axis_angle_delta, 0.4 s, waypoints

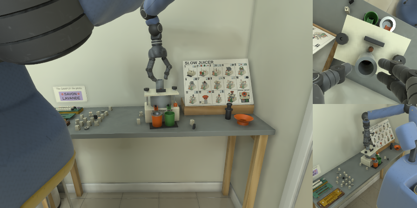R 844 -231 250, -1 -6 -100, -58 82 -4, 52, tips 0 -38 177, 15 36 178, -15 37 178. Base. Camera -116 -451 426, 91 24 -33, 24 -97 -4

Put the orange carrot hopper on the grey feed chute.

position: -1.2 -5.9 2.5; rotation: -0.80 -0.60 0.00 5.8; gripper: 2.4; thumb: 0.0 1.6 0.0; index: 0.0 -1.5 0.0; middle: 0.0 -1.5 0.0
base: 0.0 0.0 0.0
